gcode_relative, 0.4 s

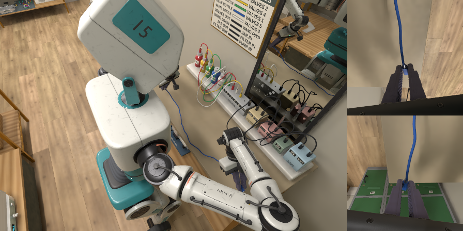R 352 -344 100, 5 -45 -89, 99 -9 11, 13. L 345 356 87, 3 45 -89, -99 -12 -9, 13. Base. Camera -33 -473 942, 29 55 -78, 88 -48 -1

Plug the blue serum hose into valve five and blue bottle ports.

T1 G91 G1 X33.3 Y68.4 Z27.3 A11.8 B-7.7 C-9.8 S0.4
T2 G91 G1 X37.4 Y-5.3 Z44.9 A-11.7 B-7.7 C8.7 S0.4
